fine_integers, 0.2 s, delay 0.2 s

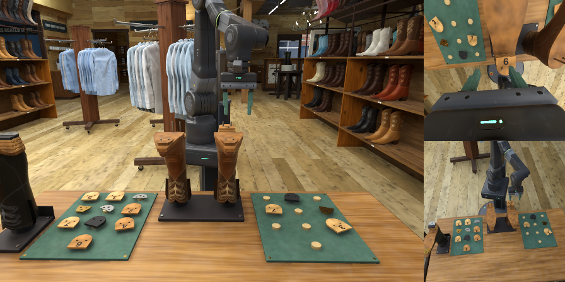R 377 242 1045, 0 0 -100, 27 -96 0, 64. Base. Camera 1266 435 1209, -92 -29 -28, -30 95 -1
37709,24211,104495,31093,4238,43,6416,0,0,0

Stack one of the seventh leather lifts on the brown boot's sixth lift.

37630,31670,98780,31212,3373,91,6416,-8,7,4
